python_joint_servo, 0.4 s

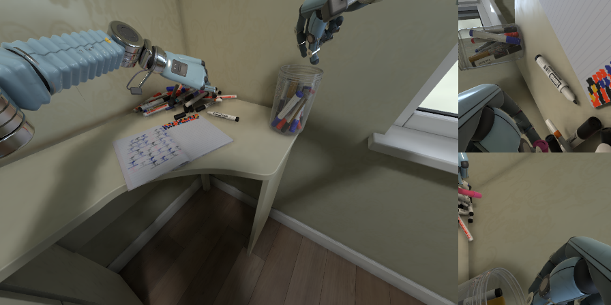R joints 101 91 -30 116 -118 92 -148, 659 -292 207, 19 -36 -91, 98 7 17, 6, tips 17 68 126, 16 111 127, 7 70 81, -10 63 72, -21 61 63. L joints 125 43 -87 45 -31 50 53, 851 -41 80, 84 -15 -53, 29 93 20, 0, tips 17 -72 126, 17 -103 127, 7 -68 67, -10 -63 58, -22 -63 51. Torso joints 74. Camera 276 -18 275, 74 -15 -66, -21 -98 0
right.servo_j([1.769, 1.580, -0.527, 2.023, -2.061, 1.598, -2.578])
right.gripper.move(0.006)
right.move_thumb(0.017, 0.068, 0.126)
right.move_index(0.016, 0.111, 0.127)
right.move_middle(0.007, 0.070, 0.081)
right.move_ring(-0.010, 0.063, 0.072)
right.move_little(-0.021, 0.061, 0.063)
left.servo_j([2.174, 0.759, -1.514, 0.782, -0.540, 0.868, 0.918])
left.gripper.move(0.000)
left.move_thumb(0.017, -0.072, 0.126)
left.move_index(0.017, -0.103, 0.127)
left.move_middle(0.007, -0.068, 0.067)
left.move_ring(-0.010, -0.063, 0.058)
left.move_little(-0.022, -0.063, 0.051)
torso.move(0.074)

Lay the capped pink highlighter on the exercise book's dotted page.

right.servo_j([1.852, 1.607, -0.480, 2.068, -1.973, 1.709, -2.574])
right.gripper.move(0.005)
right.move_thumb(0.016, 0.067, 0.127)
right.move_middle(0.007, 0.069, 0.081)
right.move_little(-0.020, 0.061, 0.062)
left.servo_j([2.315, 1.082, -1.700, 1.449, -0.656, 0.500, 1.311])
left.move_thumb(0.019, -0.085, 0.121)
left.move_index(0.020, -0.087, 0.123)
left.move_middle(0.007, -0.068, 0.066)
left.move_ring(-0.010, -0.065, 0.058)
left.move_little(-0.021, -0.063, 0.050)
